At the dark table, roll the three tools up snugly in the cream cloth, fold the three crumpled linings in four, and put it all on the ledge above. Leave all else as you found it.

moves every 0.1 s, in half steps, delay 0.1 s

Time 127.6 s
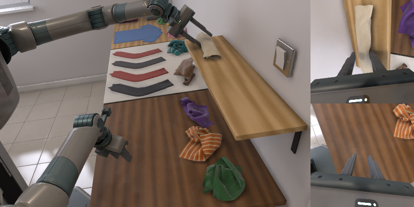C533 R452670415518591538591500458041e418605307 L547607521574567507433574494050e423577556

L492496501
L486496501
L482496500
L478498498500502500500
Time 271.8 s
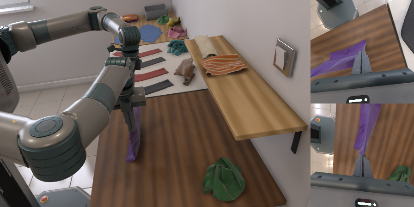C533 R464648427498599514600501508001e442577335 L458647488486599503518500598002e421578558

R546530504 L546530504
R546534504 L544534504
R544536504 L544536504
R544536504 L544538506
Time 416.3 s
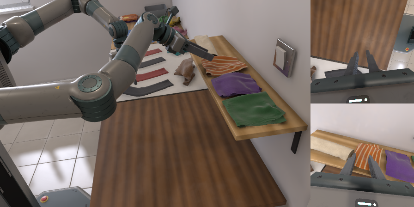C533 R541602471581556519522500403045e451581383 L455651515508598484409500458028e394560584

R498512496
R498512496
R498512496
R498512496
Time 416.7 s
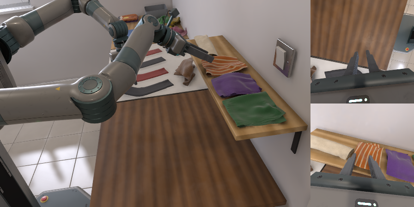C533 R541604471581556519522500403045e451582382 L455651515508598484409500458028e394560584

R498514496
R498514496
R498514496
R498512496
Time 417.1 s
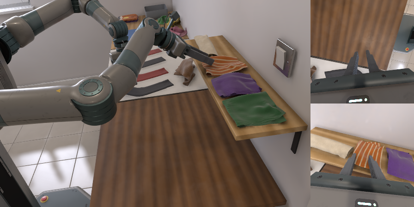C533 R541607471580556519522500403045e450584382 L455651515508598484409500458028e394560584

R498512496
R498512496
R498512496
R498512498
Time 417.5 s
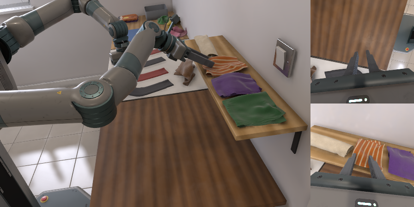C533 R541609470581556519522500403045e450585382 L455651515508598484409500458028e394560584

R498512498
R498510498
R496508496
R498498498
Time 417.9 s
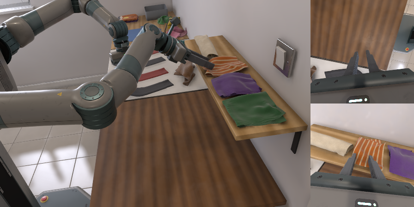C533 R541611470581556519522500403045e450587382 L455651515508598484409500458028e394560584

R498498498
hold
hold
hold
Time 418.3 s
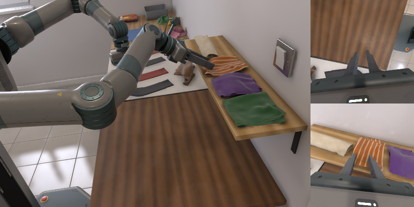C533 R541611470581556519522500403045e450587382 L456651515507598484409500458028e394560584

hold
R496486498
R496470498
R492454495
R487444491500498500504
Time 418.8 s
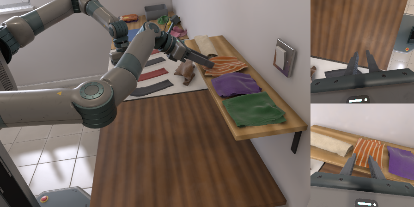C533 R541608470581556519522500403045e450586382 L456651515507598484409500458028e394560584

R472444477500494502500
R457450462498492504503
R439460440497488506500
R424466425497488508504
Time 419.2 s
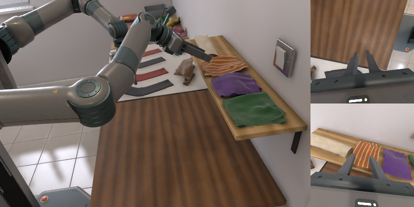C533 R537600467579557521525500403052e451581378 L455651515508598484409500458028e394560584

R419476414497486510500
R420484412497486510500
R425494413495486512500
R431502414493486513505
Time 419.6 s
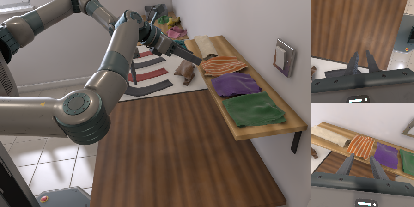C533 R524596454575561526533500406056e449580361 L455651515508598484409500458028e394560584

R436508410493486515500
R440512408492486517500
R440514404492486517500e468496407
R442518404492486517505e464494406
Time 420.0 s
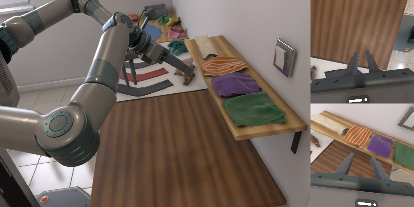C533 R514598440568568529540499408061e446580345 L455651515507598484409500458028e393560584

R444520405493486515500
R444524407493486515500
R446526409493484515500
R446528411492484517505
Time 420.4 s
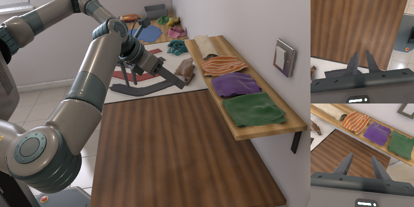C533 R505601424559575531547499412066e439579330 L455651515507598484409500458028e394560584

R448530413492484517500
R447532417490484517500
R449536421489484515500
R448540425487482515503
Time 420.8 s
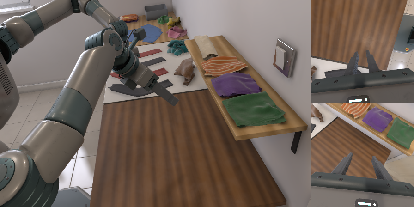C533 R497607410549581532555500417071e432580317 L455651515508598484409500458028e394560584

R450548427486482517500
R452554429486482517500
R452562431486482517500
R452568431486480517504
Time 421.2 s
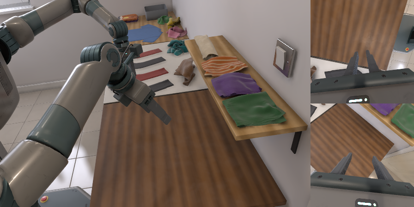C533 R489615398538587530564499423074e425582308 L455651515508598484409500458028e394560584

R452572433485480515500
R454576436485480515500
R459572444487484515500
R464564453489486513500
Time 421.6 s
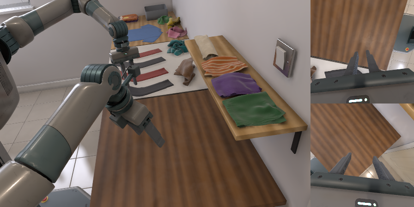C533 R482627388528592527572499431078e418585301 L455651515508598484409500458028e394560584

R473550463491488509500
R478538474493492507503
R485524485
R493510493498498502500
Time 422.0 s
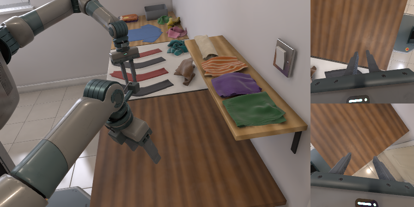C533 R478635382521595524576500435081e414588298 L456651515507598484409500458028e394560584

R496502498
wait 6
R500498502
hold
R500498502
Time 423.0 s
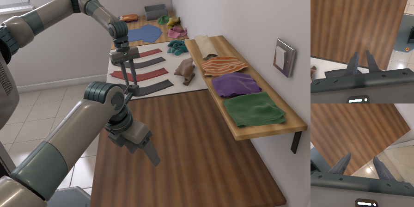C533 R477636381520595523577500436081e414588298 L456651515508598484409500458028e394560584

hold
hold
L494492499500498500508
L488484499498496500519
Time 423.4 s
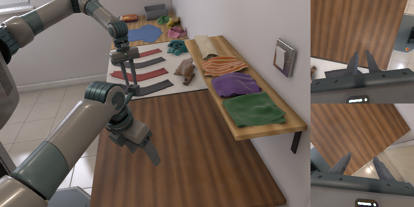C533 R478636381520595523577500436081e414588298 L455651515507598484409500458029e394560584

L482474498496492498500
L474464498496488498517
L468454499494484497500
L464446499494482497511
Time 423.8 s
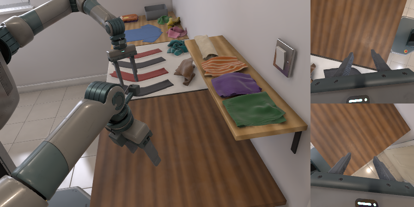C533 R478636381520595523577500436081e414588298 L453647515509598483411500454064e391559586

L464446499494482497500
L466452497494484497505
L474462498496488498500
L480472498496492498500
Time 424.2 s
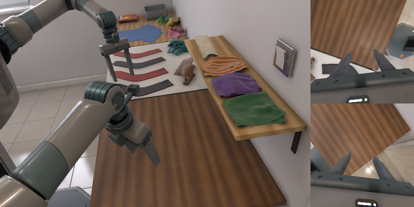C533 R477636381520595523577500436081e414588298 L447639514513597481416500445080e384557590

L488482499
L492490499498498500500
hold
hold
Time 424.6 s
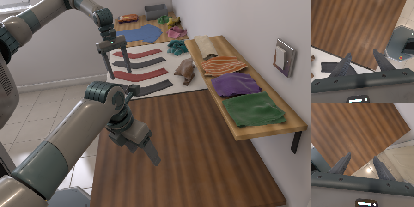C533 R478636381520595523577500436081e414588298 L446636514514597480418500443080e381556591

hold
hold
hold
hold
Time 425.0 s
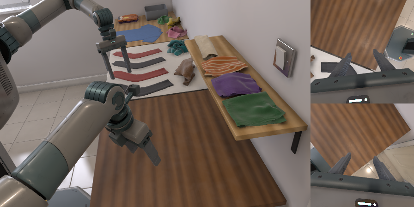C533 R478636381520595523577500436081e414588298 L446636514514597480418500443080e381556591

hold
hold
hold
hold
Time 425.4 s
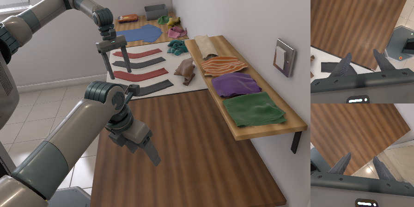C533 R478636381520595523577500436081e414588298 L446636514514597480418500443080e381556591

done
